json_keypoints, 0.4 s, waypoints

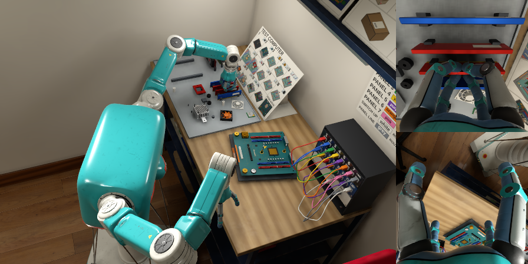R 367 -177 242, 0 -1 -100, -24 97 -1, 126, tips 0 -73 123, 72 0 123, 0 72 123, -72 0 123. L 391 660 44, 0 1 -100, 33 95 0, 7, tips 0 9 122, 9 0 122, 0 -11 122, -11 0 122. Base. Camera 312 -854 1326, -2 68 -73, 99 10 5
{"right": {"points": [367.1, -175.9, 361.6, 384.5, -247.5, 242.0, 349.8, -105.6, 241.2], "thumb": [0.0, -72.6, 123.2], "index": [72.4, 0.0, 123.3], "middle": [0.0, 72.4, 123.3], "ring": [-72.4, 0.0, 123.3]}, "left": {"points": [391.4, 659.0, 164.4, 395.5, 672.2, 44.4, 386.9, 647.0, 44.3], "thumb": [0.0, 8.9, 121.6], "index": [9.0, 0.0, 122.4], "middle": [0.0, -11.1, 122.2], "ring": [-11.1, 0.0, 122.4]}, "base": [0.0, 0.0, 0.000]}

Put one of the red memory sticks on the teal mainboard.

{"right": {"ring": [-72.3, 0.0, 123.3]}, "left": {"points": [392.2, 657.5, 204.0, 395.1, 667.7, 84.1, 388.6, 648.8, 84.0], "thumb": [0.0, -4.6, 112.8], "index": [-14.1, 0.0, 106.1], "middle": [0.0, 12.2, 106.6], "ring": [13.0, 0.0, 106.7]}, "base": [-0.2, 0.0, 0.000]}
